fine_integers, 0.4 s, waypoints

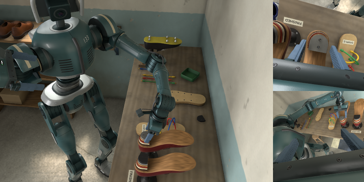R 306 -251 1344, 13 86 -50, 89 -32 -33, 110. L 520 64 956, -24 -20 -95, -64 77 0, 62. Base. Camera 987 -456 1809, -55 53 -65, 69 72 0
30571,-25082,134376,-19086,-10912,-7828,11000,52004,6383,95579,9692,-26709,1546,6214,0,0,0

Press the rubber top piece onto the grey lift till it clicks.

30574,-25077,134380,-19083,-10914,-7828,11000,52586,10952,98951,12453,-26564,1680,6214,-10,-10,1
